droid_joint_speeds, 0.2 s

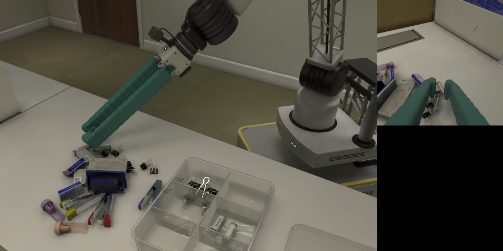R joints -32 19 106 -66 25 85, 976 390 62, 75 1 -66, 2 -100 0, 22. Torso joints 61. Camera 900 1154 592, -18 -80 -57, -98 22 0

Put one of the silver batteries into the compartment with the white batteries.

[0.00, 0.07, 0.09, -0.33, -0.06, 0.36, 0.88, 0.000]
